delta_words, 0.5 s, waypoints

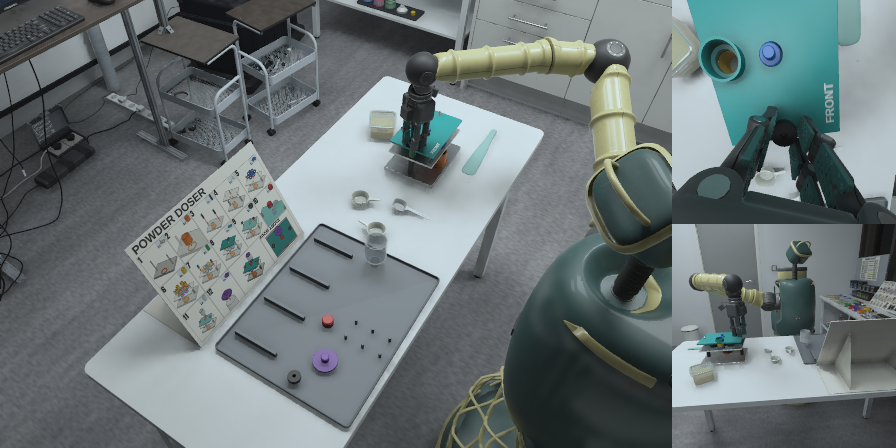R 213 1042 1248, 0 100 0, 53 0 -85, 26. Base. Camera 1185, -1 75 67, 100 1 0

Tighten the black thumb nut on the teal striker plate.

R up 1 ccw 50 open 15 B500500501
